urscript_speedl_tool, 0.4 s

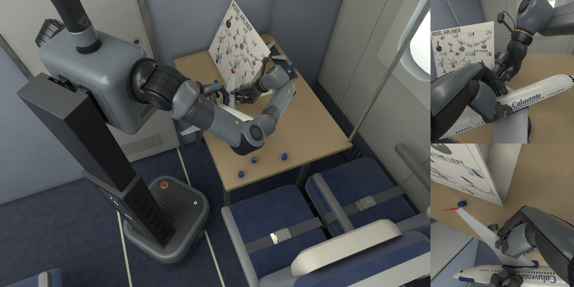R 25 958 882, -96 24 11, 26 95 15, 0, tips 18 40 122, 24 55 126, 6 54 124, -14 43 56. L -22 934 799, 39 90 -20, -56 6 -83, 25, tips 16 -20 123, 25 -59 122, 6 -64 123, -14 -43 56. Base. Camera 1939, -5 84 55, 100 6 0

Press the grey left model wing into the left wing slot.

speedl(in_tool([-0.006, -0.001, 0.000, 0.00, 0.00, 0.00]), a=5) # right
rq_move(255) # right
set_thumb([0.000, 0.000, 0.000]) # right
set_index([0.000, 0.000, 0.000]) # right
set_middle([0.000, 0.000, 0.000]) # right
set_ring([0.000, 0.000, 0.000]) # right
speedl(in_tool([-0.002, -0.007, 0.000, 0.00, 0.00, 0.00]), a=5) # left
rq_move(228) # left
set_thumb([-0.001, 0.003, 0.001]) # left
set_index([0.000, 0.000, 0.000]) # left
set_middle([0.000, -0.008, 0.008]) # left
set_ring([0.000, 0.000, 0.000]) # left
set_base([0.000, 0.000, 0.000])
